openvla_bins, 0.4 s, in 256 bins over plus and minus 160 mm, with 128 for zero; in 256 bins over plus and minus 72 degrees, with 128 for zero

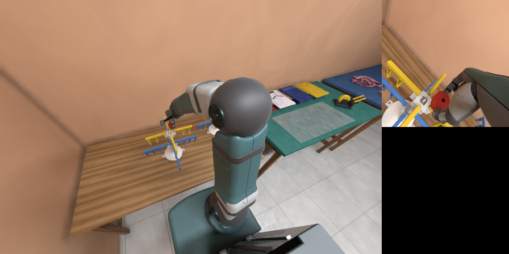R -113 -15 762, 0 68 73, -45 -65 61, 21, tips 15 21 124, 15 70 125, 7 44 63. Base. Head -20 48. Camera 881, 0 -68 -74

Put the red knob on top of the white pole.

117 136 138 129 126 126 14 128 128 128 128 128 128 128 129 127 128 128 128 128 128
